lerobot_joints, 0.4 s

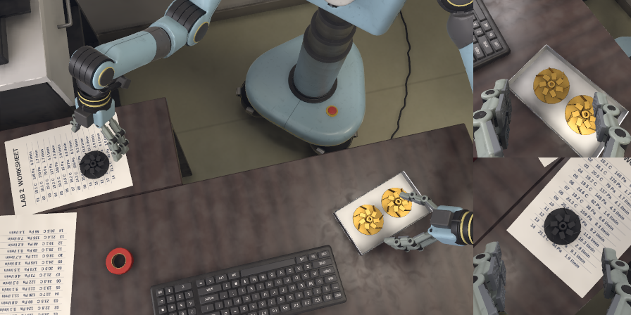R joints 66 6 71 6 -103 -4, 728 -286 101, 41 2 -91, 5 -100 0, 104. L joints 41 50 89 90 -107 -61, 516 388 101, 13 -62 -77, -98 -21 0, 91. Torso joints 254. Camera 822 161 1038, -24 -16 -96, -53 85 0
{"right_j1.pos": 66.3, "right_j2.pos": 5.9, "right_j3.pos": 70.6, "right_j4.pos": 6.2, "right_j5.pos": -103.3, "right_j6.pos": -4.3, "right_grip.pos": 100, "left_j1.pos": 41.5, "left_j2.pos": 49.7, "left_j3.pos": 89.0, "left_j4.pos": 90.1, "left_j5.pos": -107.4, "left_j6.pos": -61.0, "left_grip.pos": 88, "t1.pos": 253.8}

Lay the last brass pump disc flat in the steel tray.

{"right_j1.pos": 66.3, "right_j2.pos": 5.9, "right_j3.pos": 70.6, "right_j4.pos": 6.1, "right_j5.pos": -103.4, "right_j6.pos": -4.3, "right_grip.pos": 100, "left_j1.pos": 42.0, "left_j2.pos": 50.2, "left_j3.pos": 88.5, "left_j4.pos": 90.6, "left_j5.pos": -107.8, "left_j6.pos": -61.2, "left_grip.pos": 100, "t1.pos": 253.8}
